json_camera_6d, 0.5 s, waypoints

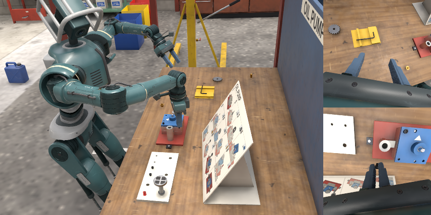R 74 67 1399, 8 86 51, -13 -49 86, 9. L 70 -240 1788, 58 81 5, -57 46 -68, 59. Base. Camera 1743, -8 -86 -51
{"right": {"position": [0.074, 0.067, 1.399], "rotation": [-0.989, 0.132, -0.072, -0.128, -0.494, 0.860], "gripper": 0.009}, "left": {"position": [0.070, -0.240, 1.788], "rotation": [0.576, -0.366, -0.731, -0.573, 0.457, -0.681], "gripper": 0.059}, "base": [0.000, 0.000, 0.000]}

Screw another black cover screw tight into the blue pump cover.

{"right": {"position": [0.090, 0.012, 1.479], "rotation": [-0.874, 0.304, -0.379, -0.480, -0.416, 0.772], "gripper": 0.000}, "left": {"position": [0.070, -0.240, 1.788], "rotation": [0.576, -0.367, -0.731, -0.573, 0.456, -0.681], "gripper": 0.059}, "base": [0.000, 0.000, 0.000]}
